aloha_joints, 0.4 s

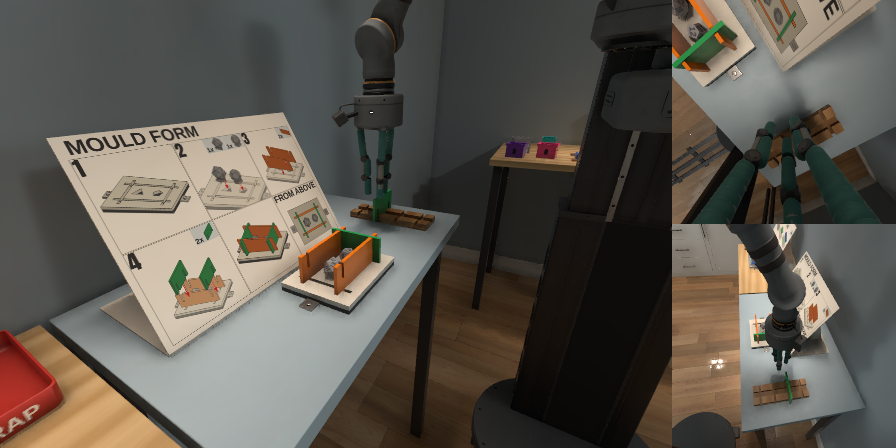R joints 41 55 50 102 -9 33 66, 132 -483 97, 0 0 -100, 17 -99 0, 27. Torso joints 865. Camera 768 -179 307, -77 -51 -39, -54 84 -3
[0.720, 0.969, 0.868, 1.782, -0.156, 0.572, 1.148, 0.21, 0.865]

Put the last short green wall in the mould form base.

[0.827, 1.002, 0.908, 1.710, -0.176, 0.600, 1.156, 0.21, 0.865]
